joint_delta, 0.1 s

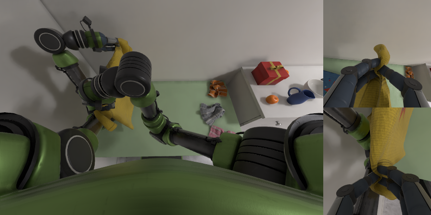R joints -58 37 137 33 -108 165, 271 225 1253, 10 46 -88, 18 -88 -43, 0, tips 0 -4 145, 12 8 146, -12 6 146. L joints 22 34 123 80 -100 115, 605 231 1253, 67 -37 -64, -10 -90 42, 0, tips 0 9 144, 12 -1 146, -12 -2 145. Torso joints 619. Base. Head 0 64. Camera 95 2 1603, 43 0 -90, 0 -100 0

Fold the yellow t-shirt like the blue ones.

Rt500531477i500474486m500475485 L500500500500501499500t500469480i500525484m500523486 B500500500
